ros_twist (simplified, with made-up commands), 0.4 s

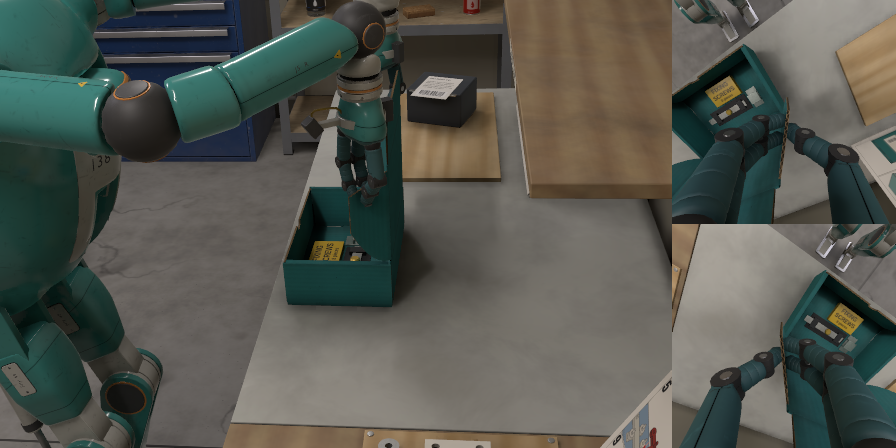R 581 -169 1000, -1 0 -100, -56 83 1, 0, tips 0 -8 145, 12 6 146, -12 7 146. L 583 100 1000, 0 0 -100, 55 84 0, 0, tips 0 8 144, 12 -5 145, -12 -7 146. Base. Camera 729 -1319 1602, -14 86 -49, 99 13 -6

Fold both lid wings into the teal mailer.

right_twist: {linear: {x: -0.017, y: 0.024, z: -0.001}, angular: {x: 0.00, y: -0.04, z: -0.70}}
right_gripper: {position: 0.000}
right_thumb: {thumb_x: 0.000, thumb_y: 0.000, thumb_z: 0.000}
right_index: {index_x: 0.000, index_y: 0.000, index_z: 0.000}
right_middle: {middle_x: 0.000, middle_y: 0.000, middle_z: 0.000}
left_twist: {linear: {x: -0.017, y: -0.024, z: -0.002}, angular: {x: 0.00, y: -0.04, z: 0.68}}
left_gripper: {position: 0.000}
left_thumb: {thumb_x: 0.000, thumb_y: 0.000, thumb_z: 0.000}
left_index: {index_x: 0.000, index_y: 0.000, index_z: 0.000}
left_middle: {middle_x: 0.000, middle_y: 0.000, middle_z: 0.000}
cmd_vel: {linear: {x: 0.000, y: 0.000}, angular: {z: 0.000}}
